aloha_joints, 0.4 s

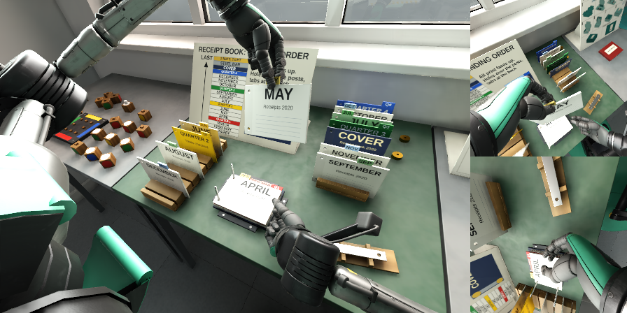R joints 63 14 -89 117 19 -77 -138, 389 177 813, 58 78 -23, 2 -30 -95, 15, tips 15 32 124, 24 62 125, 6 62 126, -10 40 66, -21 39 59. L joints 101 68 -68 96 107 -88 39, 500 256 1044, -40 -43 -81, -91 10 39, 0, tips 15 -41 125, 23 -54 126, 7 -54 126, -10 -42 56, -22 -42 51. Torso joints 191. Base. Head 38 36. Camera 152 53 1240, 52 50 -70, 60 -79 -12
[1.764, 1.194, -1.190, 1.680, 1.861, -1.529, 0.676, 0.00, 0.015, -0.041, 0.125, 0.023, -0.054, 0.126, 0.007, -0.054, 0.126, -0.010, -0.042, 0.056, -0.022, -0.042, 0.051, 1.101, 0.236, -1.561, 2.036, 0.324, -1.336, -2.409, 0.15, 0.015, 0.032, 0.124, 0.024, 0.062, 0.125, 0.006, 0.062, 0.126, -0.010, 0.040, 0.066, -0.021, 0.039, 0.059, 0.191, 0.000, 0.000, 0.000, 0.663, 0.623]

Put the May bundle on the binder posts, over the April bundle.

[1.761, 1.186, -1.187, 1.686, 1.867, -1.526, 0.690, 0.00, 0.018, -0.066, 0.115, 0.020, -0.040, 0.121, 0.005, -0.043, 0.120, -0.010, -0.043, 0.056, -0.021, -0.041, 0.052, 1.146, 0.266, -1.649, 2.118, 0.059, -1.338, -2.387, 0.16, 0.015, 0.032, 0.124, 0.024, 0.062, 0.125, 0.006, 0.062, 0.126, -0.010, 0.041, 0.066, -0.021, 0.039, 0.060, 0.191, 0.000, 0.000, 0.000, 0.662, 0.623]
